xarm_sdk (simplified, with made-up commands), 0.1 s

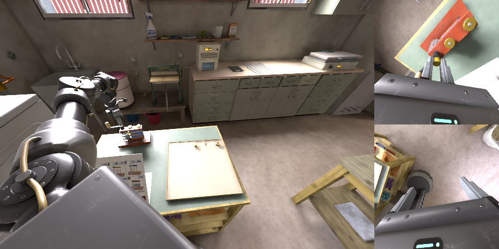R 450 -468 1203, 0 0 -100, 0 -100 0, 110. L 394 779 985, 0 0 -100, -23 -97 0, 18. Base. Head 35 41. Camera 119 48 1542, 61 43 -66, 57 -82 0
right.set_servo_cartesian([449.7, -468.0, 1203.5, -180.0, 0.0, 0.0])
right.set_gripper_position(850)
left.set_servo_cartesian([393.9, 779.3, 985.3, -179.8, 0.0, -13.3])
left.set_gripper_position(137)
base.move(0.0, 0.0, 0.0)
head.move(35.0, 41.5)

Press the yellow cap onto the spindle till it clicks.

right.set_servo_cartesian([449.8, -468.2, 1203.3, -180.0, 0.0, 0.0])
left.set_servo_cartesian([394.1, 779.5, 980.1, -179.8, 0.0, -13.3])
left.set_gripper_position(4)
